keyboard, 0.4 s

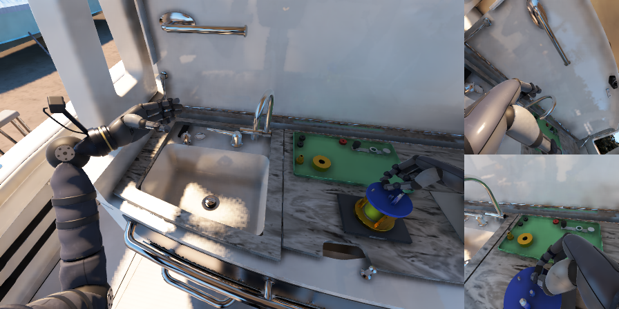R 394 425 316, -66 75 7, 17 5 98, 4, tips 17 33 124, 16 59 125, 7 45 63, -10 43 56, -22 41 51. L -145 286 410, 100 -7 2, 1 -7 -100, 96, tips 15 12 123, 21 -106 124, 4 -106 125, -13 -107 122, -28 -104 102. Base. Camera 542, 0 72 70, 100 0 0

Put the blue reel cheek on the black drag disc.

R> f1 thumb -5 -36 17 index -7 33 16
